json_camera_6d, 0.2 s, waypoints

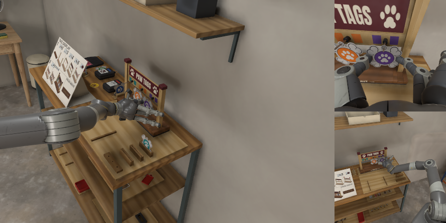R -102 -21 1395, 73 -5 68, 61 50 -62, 64, tips 0 -61 175, 30 126 155, 0 25 177, -30 123 158. Base. Camera 937, 10 -82 -57
{"arm": {"position": [-0.102, -0.021, 1.395], "rotation": [0.303, -0.867, -0.396, 0.608, 0.496, -0.620], "gripper": 0.064, "thumb": [0.000, -0.061, 0.175], "index": [0.030, 0.126, 0.155], "middle": [0.000, 0.025, 0.177], "ring": [-0.030, 0.123, 0.158]}, "base": [0.000, 0.000, 0.000]}

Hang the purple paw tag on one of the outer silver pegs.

{"arm": {"position": [-0.098, -0.023, 1.398], "rotation": [0.304, -0.867, -0.396, 0.608, 0.496, -0.620], "gripper": 0.049, "thumb": [0.000, -0.059, 0.175], "index": [0.030, 0.126, 0.156], "middle": [0.000, 0.021, 0.176], "ring": [-0.030, 0.126, 0.156]}, "base": [0.000, 0.000, 0.000]}
